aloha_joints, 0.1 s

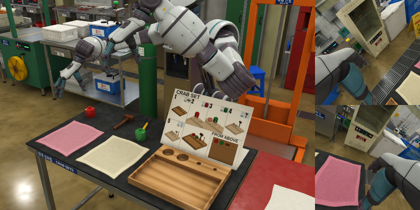R joints 80 55 -55 113 -131 80 -130, 734 -255 1044, 0 0 -100, 100 0 0, 119, tips 21 -14 152, 30 130 154, 6 130 155. L joints 103 51 -42 102 65 -104 36, 728 315 1353, 0 0 -100, -100 0 0, 119, tips 21 14 152, 30 -130 154, 6 -130 154. Torso joints 492. Base. Camera 1249 1218 1695, -54 -71 -45, -80 61 -1
[1.796, 0.885, -0.727, 1.783, 1.137, -1.820, 0.636, 1.00, 0.021, 0.014, 0.152, 0.030, -0.130, 0.154, 0.006, -0.130, 0.154, 1.403, 0.964, -0.960, 1.973, -2.286, 1.400, -2.277, 1.00, 0.021, -0.014, 0.152, 0.030, 0.130, 0.154, 0.006, 0.130, 0.155, 0.492, 0.000, 0.000, 0.000]

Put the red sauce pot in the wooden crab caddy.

[1.796, 0.884, -0.728, 1.784, 1.136, -1.820, 0.636, 1.00, 0.021, 0.013, 0.152, 0.030, -0.130, 0.154, 0.006, -0.130, 0.154, 1.388, 0.982, -0.959, 1.982, -2.281, 1.375, -2.291, 1.00, 0.021, -0.013, 0.152, 0.030, 0.129, 0.154, 0.006, 0.129, 0.155, 0.492, 0.000, 0.000, 0.000]
